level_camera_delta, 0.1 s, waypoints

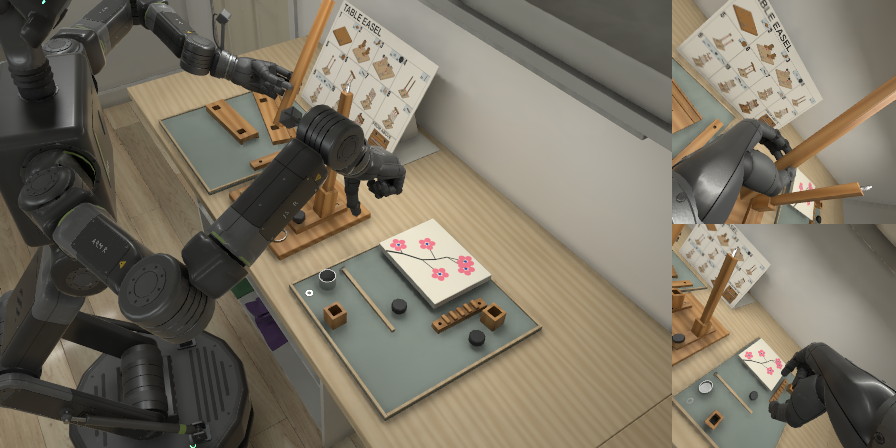R 52 695 765, 0 100 1, 69 -1 72, 26, tips 15 18 124, 15 75 126, 6 44 74, -10 40 66, -21 39 60. L -102 753 1210, 77 9 -64, -54 -45 -71, 14, tips 16 -33 124, 24 -62 125, 5 -61 124, -10 -43 56, -22 -42 51. Base. Camera 1887, 0 70 71, 100 0 0

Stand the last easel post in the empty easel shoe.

R500500500500501500501t500500500i500501500m500500500r500500500l500500500 L514501493504508493486t502469486i498516494m500515492r500500500l500500500 B500500500
